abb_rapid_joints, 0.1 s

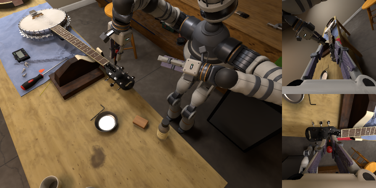R joints 147 6 71 42 -68 -109 -156, 513 -143 187, 13 -18 -97, 10 -98 20, 13. L joints 145 61 73 120 -20 -21 83, 399 31 216, 28 -95 -17, -66 -6 -75, 35. Torso joints 400. Camera 780 350 670, -37 -45 -81, -77 63 0
T_ROB_R: MoveAbsJ [147.2,6.4,70.9,42.0,-67.7,-108.9,-155.5], vmax, fine, tool0;
T_ROB_R: g_MoveTo 12.7;
T_ROB_L: MoveAbsJ [145.2,60.7,73.1,120.4,-20.0,-21.3,82.6], vmax, fine, tool0;
T_ROB_L: g_MoveTo 34.7;
Set_torso [399.5];

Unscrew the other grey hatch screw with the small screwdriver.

T_ROB_R: MoveAbsJ [147.8,6.7,70.8,42.6,-67.5,-108.8,-129.9], vmax, fine, tool0;
T_ROB_R: g_MoveTo 0.0;
T_ROB_L: MoveAbsJ [145.7,60.7,73.1,120.4,-20.1,-21.4,82.9], vmax, fine, tool0;
Set_torso [398.5];
